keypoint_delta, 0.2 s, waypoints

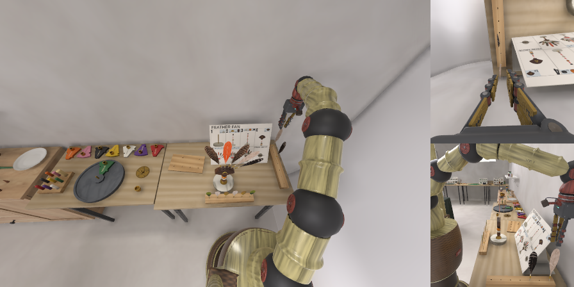R 442 663 668, -1 100 0, -100 -1 0, 22. Base. Camera 939, 0 79 61, 100 0 0

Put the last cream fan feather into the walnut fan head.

R505509502500499502500500500 B500500500
